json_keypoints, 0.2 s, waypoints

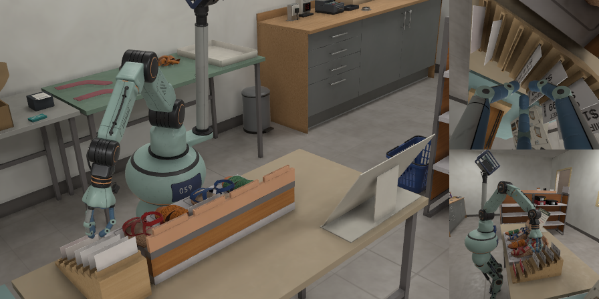R 340 -518 176, 1 -29 -96, 100 1 1, 19, tips 0 -17 147, 15 9 147, -15 9 146. Base. Camera 1659 -1024 1049, -72 55 -42, 63 77 -6
{"arm": {"points": [338.8, -482.5, 290.8, 320.5, -517.6, 175.9, 359.7, -517.4, 176.2], "thumb": [0.0, -17.5, 146.6], "index": [15.3, 8.6, 146.6], "middle": [-15.4, 8.7, 146.5]}, "base": [0.0, 0.0, 0.000]}

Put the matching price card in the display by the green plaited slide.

{"arm": {"points": [338.5, -485.9, 283.3, 319.2, -522.8, 169.1, 358.7, -522.6, 169.2], "thumb": [0.0, -17.6, 146.6], "index": [15.2, 8.6, 146.7], "middle": [-15.5, 8.7, 146.4]}, "base": [-0.1, -0.1, 0.000]}
